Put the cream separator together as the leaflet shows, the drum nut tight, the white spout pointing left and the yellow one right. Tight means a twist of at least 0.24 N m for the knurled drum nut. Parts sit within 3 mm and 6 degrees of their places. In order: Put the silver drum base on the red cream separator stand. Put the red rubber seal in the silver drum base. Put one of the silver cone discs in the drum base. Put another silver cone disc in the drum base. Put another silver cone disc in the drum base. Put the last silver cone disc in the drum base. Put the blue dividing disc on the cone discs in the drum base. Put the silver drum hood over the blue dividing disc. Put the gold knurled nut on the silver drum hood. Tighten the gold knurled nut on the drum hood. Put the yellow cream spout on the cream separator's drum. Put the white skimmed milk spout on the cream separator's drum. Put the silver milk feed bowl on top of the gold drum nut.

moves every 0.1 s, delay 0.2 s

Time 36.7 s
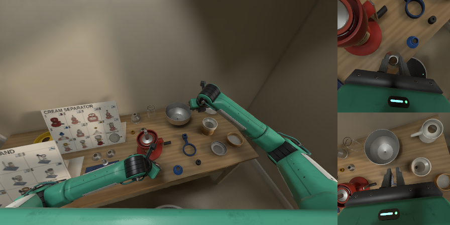C546 R540628380492587548599500515013e613611299 L484662311528590534578500438027e382635268

L493452526500489501500e513490536
L492454529500489500500e505475545
L490456532500489500500e495460550
L487459534500489500500e490453546
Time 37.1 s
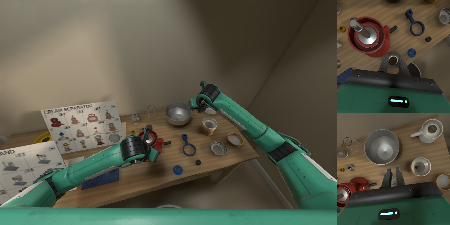C546 R540628380492587548599500515013e613611299 L481641322521590538587500452027e386629283

L484468533500490500500e490463529
L482478532500492500500
L481491530501493500500
L482501527501494500500
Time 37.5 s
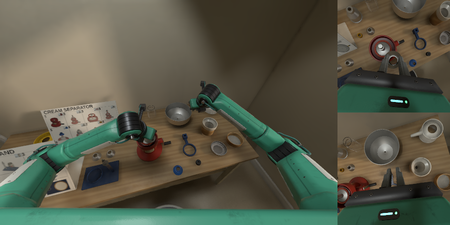C546 R540628380492587548599500515013e613611299 L474628337515590540594500465027e383614296

L487510520
L493513512
L497509505501499500500
hold
